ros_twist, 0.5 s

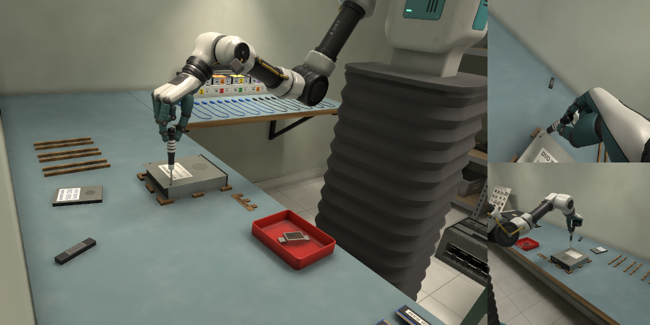R 570 -270 960, 14 4 -99, 99 8 14, 2, tips 22 37 124, 18 63 126, 6 45 63, -10 43 56, -21 38 54. Base. Camera 968 363 1226, -65 -65 -40, -73 67 9

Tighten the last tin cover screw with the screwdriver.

twist: {linear: {x: -0.008, y: 0.010, z: -0.001}, angular: {x: 0.01, y: 0.00, z: -1.74}}
gripper: {position: 0.000}
thumb: {thumb_x: 0.000, thumb_y: 0.000, thumb_z: 0.000}
index: {index_x: 0.000, index_y: 0.000, index_z: 0.000}
middle: {middle_x: 0.000, middle_y: 0.000, middle_z: 0.000}
ring: {ring_x: 0.000, ring_y: 0.000, ring_z: 0.000}
little: {little_x: 0.000, little_y: 0.000, little_z: 0.000}
cmd_vel: {linear: {x: 0.000, y: 0.000}, angular: {z: 0.000}}
